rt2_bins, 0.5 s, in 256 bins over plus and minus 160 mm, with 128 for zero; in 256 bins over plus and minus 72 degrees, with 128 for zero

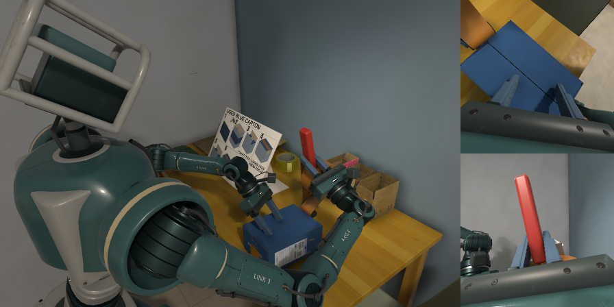R 582 -137 309, 16 89 43, 94 -27 20, 22. L 457 -107 118, 15 -57 -81, -97 -25 0, 67. Base. Camera -108 -577 756, 58 67 -46, 72 -69 -7

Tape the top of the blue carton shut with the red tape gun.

0 120 130 134 128 128 128 254 128 128 128 128 128 128 103 128 128 128
